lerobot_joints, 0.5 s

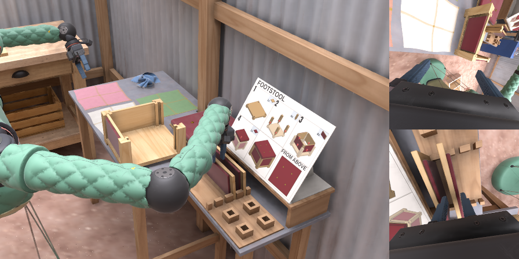R joints 97 52 -98 99 94 -86 136, 809 -314 143, 0 0 -100, -100 1 0, 31. L joints 85 94 -76 124 -54 70 -152, 550 437 251, 13 -64 -76, -1 -77 64, 110. Torso joints 592. Base. Camera 69 -1431 1103, 42 74 -53, 87 -49 1
{"right_j1.pos": 97.1, "right_j2.pos": 52.4, "right_j3.pos": -98.2, "right_j4.pos": 98.7, "right_j5.pos": 93.7, "right_j6.pos": -86.4, "right_j7.pos": 136.3, "right_grip.pos": 28, "left_j1.pos": 84.9, "left_j2.pos": 94.3, "left_j3.pos": -76.5, "left_j4.pos": 124.0, "left_j5.pos": -54.0, "left_j6.pos": 69.8, "left_j7.pos": -151.7, "left_grip.pos": 100, "t1.pos": 592.4, "forward.pos": 0.0, "left.pos": 0.0, "turn_left.pos": 0.0}

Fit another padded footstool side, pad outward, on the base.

{"right_j1.pos": 94.8, "right_j2.pos": 52.3, "right_j3.pos": -99.8, "right_j4.pos": 98.8, "right_j5.pos": 91.9, "right_j6.pos": -83.3, "right_j7.pos": 136.2, "right_grip.pos": 28, "left_j1.pos": 85.0, "left_j2.pos": 94.3, "left_j3.pos": -76.4, "left_j4.pos": 124.0, "left_j5.pos": -53.9, "left_j6.pos": 69.8, "left_j7.pos": -151.7, "left_grip.pos": 100, "t1.pos": 592.0, "forward.pos": 0.0, "left.pos": 0.0, "turn_left.pos": 0.0}
